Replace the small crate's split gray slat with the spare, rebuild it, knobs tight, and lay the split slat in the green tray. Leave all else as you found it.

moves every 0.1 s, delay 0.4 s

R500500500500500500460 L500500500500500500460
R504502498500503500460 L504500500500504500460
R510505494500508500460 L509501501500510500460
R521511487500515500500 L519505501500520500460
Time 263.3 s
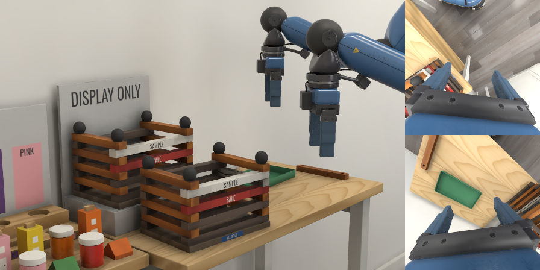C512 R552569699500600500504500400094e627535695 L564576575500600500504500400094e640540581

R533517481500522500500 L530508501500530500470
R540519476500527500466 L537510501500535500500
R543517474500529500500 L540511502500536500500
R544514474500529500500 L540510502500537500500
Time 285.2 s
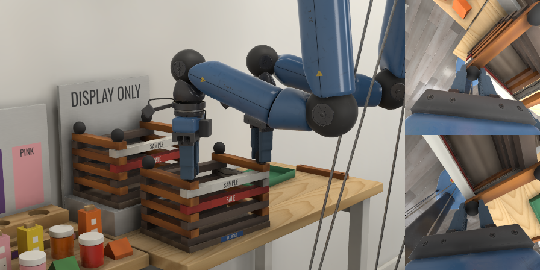C512 R537591619500600500455500589028e614550628 L495591581500600500517500598029e562549542

R500500500500442500500 L500499500500441500500
R500500500500442500500 L500499500500442500500
R500500500500441500500 L500499500500442500500
R500499500500442500500 L500499500500442500500
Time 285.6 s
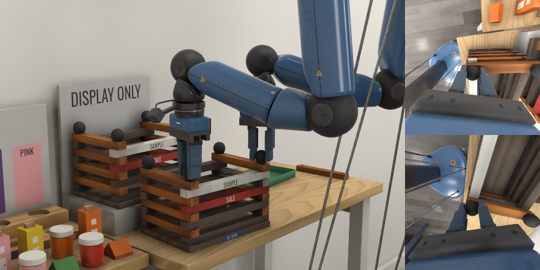C512 R537591619500600500404501529028e614550628 L495591582500600500441500581029e562549542

R500499500500442500500 L501499500500441500500
R500499500500441500500 L501499500500441500500
R500499500500441500500 L501499500500442500500
R500499500500442500500 L501499500500442500500
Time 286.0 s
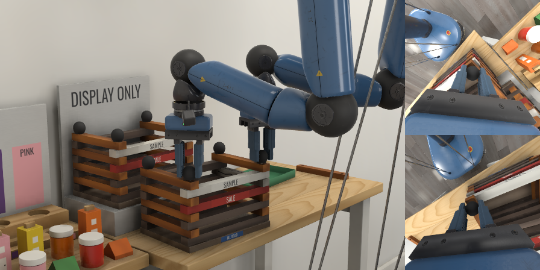C512 R537591619501600500417501444028e614550628 L495591582500600500400500505029e562549542

R500499500500442500500 L501499500500442500500
R500499500500442500500 L501499500500441500500
R500499500500442500500 L501499500500441500500
R500499500500441500500 L501499500500442500500
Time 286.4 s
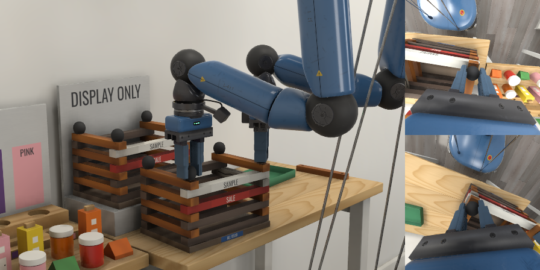C512 R537591619500600501491501400028e614550628 L495591582500600500433500426029e562549542

R500499500500441500500 L501499500500442500500
R500499500500442500500 L501499501500442500500
R500499500500442500500 L501499501500442500500
R500499500500441500500 L501499501500441500500
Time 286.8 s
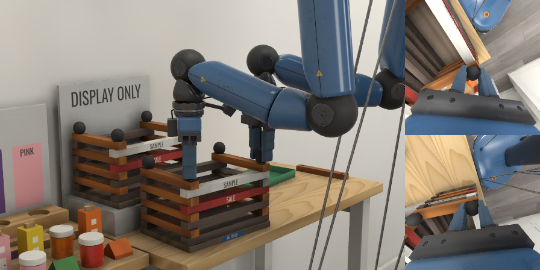C512 R537591619500600501563501422028e614550628 L495591581500600500505500400029e562549542

R500499500500442500500 L501499501500441500500
R500499500500442500500 L501499501500442500500
R500499500500441500500 L501499501500442500500
R500499500500443500500 L501499501500443500500
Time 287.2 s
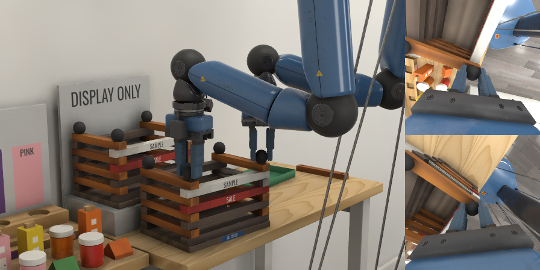C512 R537591619499600500599501511028e615550628 L495591581500600500587500450029e562549542

R500499500500452500500 L501499501500452500500
R500499500500464500510 L500499501500464500510
R500499500500485500500 L500499501500485500509
R500499500500507500500 L500499501500507500500
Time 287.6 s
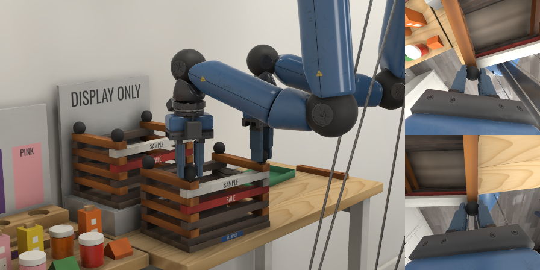C512 R537591619500600500554500584028e614550628 L495591581500600500593500536029e562549542

R500499500500527500500 L500500500500527500500
R500499500500541500500 L500500500500542500500
R500500500500551500500 L501500500500551499500
R501501500500557500500 L500500500500556499500
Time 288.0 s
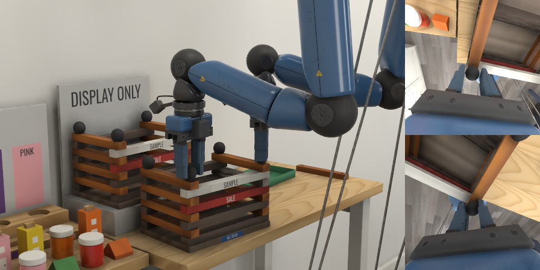C512 R537591619500600499518501598028e614550628 L495590582500600500573500568039e562549542

R501500500500558499500 L500500500500558500500
R500500500500558499500 L500500500500559500500
R500500500500559500500 L500500500500559500500
R500500500500559500500 L500499500501559500500
